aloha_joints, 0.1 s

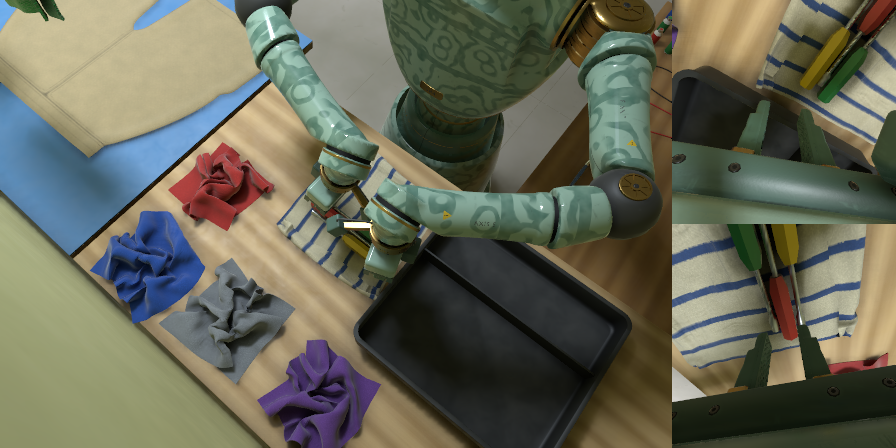R joints 105 -1 -99 74 128 -112 22, 520 18 62, -1 -19 -98, 100 0 -1, 30. L joints 108 35 -97 91 125 -103 17, 564 179 93, 0 1 -100, -94 -33 0, 32. Torso joints 214. Base. Camera 856 304 933, -32 -26 -91, -65 76 1
[1.881, 0.616, -1.697, 1.594, 2.179, -1.795, 0.303, 0.29, 1.827, -0.012, -1.736, 1.294, 2.226, -1.960, 0.376, 0.27, 0.214, 0.000, 0.000, 0.000]

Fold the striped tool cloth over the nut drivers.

[1.881, 0.615, -1.697, 1.593, 2.179, -1.795, 0.303, 0.29, 1.836, 0.042, -1.720, 1.337, 2.220, -1.924, 0.415, 0.27, 0.214, 0.000, 0.000, 0.000]
